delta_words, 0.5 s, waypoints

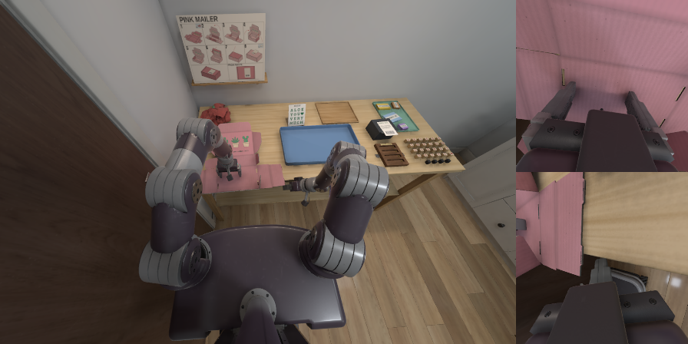R 151 859 425, -61 74 28, 79 53 32, 0. L -151 807 477, 0 100 6, 100 0 7, 94. Base. Camera 1622, 0 85 52, 100 0 0

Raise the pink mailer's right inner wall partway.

R left 21 up 85 near 2 tipaway 1 open 1 L down 9 near 4 tipaway 0 open 1 B500500500
